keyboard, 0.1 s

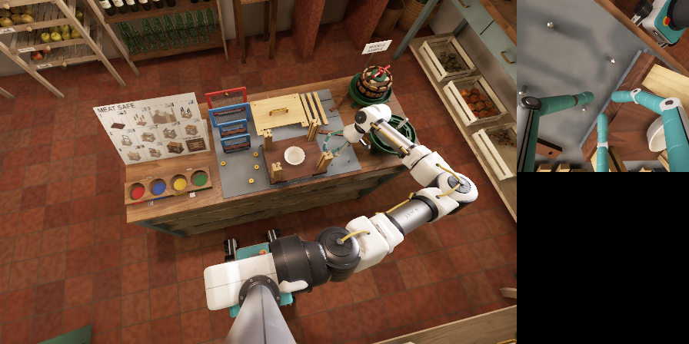R 331 1023 494, -40 91 -9, -89 -41 -19, 29, tips 0 -21 200, 18 10 200, -18 10 200. Base. Camera 1073, -1 93 36, 100 1 0

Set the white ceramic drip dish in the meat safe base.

> a3 f4 x1
